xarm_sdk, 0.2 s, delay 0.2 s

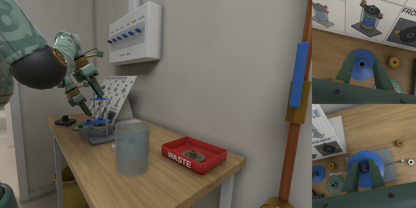R 413 4 184, 53 0 -85, 0 -100 0, 21. L 433 242 55, 52 -1 -85, 0 -100 1, 38. Base. Camera 177 -655 240, 63 77 -14, 78 -63 3
right.set_servo_cartesian([413.4, 4.0, 184.2, -179.8, -32.0, -0.1])
right.set_gripper_position(160)
left.set_servo_cartesian([433.3, 241.6, 55.3, 179.6, -31.6, 0.2])
left.set_gripper_position(292)
base.move(0.0, 0.0, 0.0)

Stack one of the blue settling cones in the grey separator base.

right.set_servo_cartesian([413.3, 3.9, 179.8, -179.7, -32.0, 0.0])
right.set_gripper_position(4)
left.set_servo_cartesian([432.7, 241.6, 53.9, 179.6, -31.6, 0.3])
